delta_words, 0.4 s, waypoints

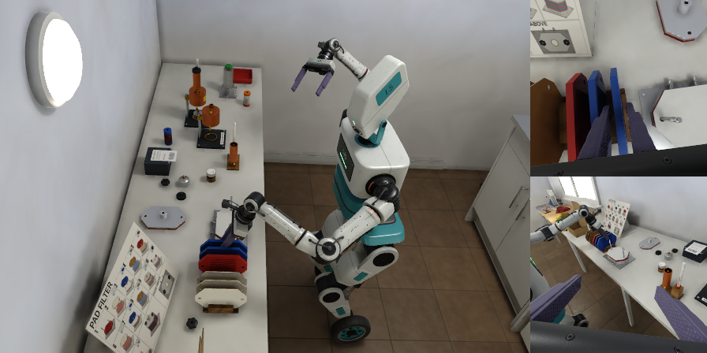R 269 1163 1844, -45 50 -74, -72 28 63, 128. L -56 1443 1166, -41 91 0, -2 0 100, 26. Base. Camera 1553, 5 68 73, 100 -7 0

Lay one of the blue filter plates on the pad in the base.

R right 0 L right 0 tipaway 0 close 26 B500500500
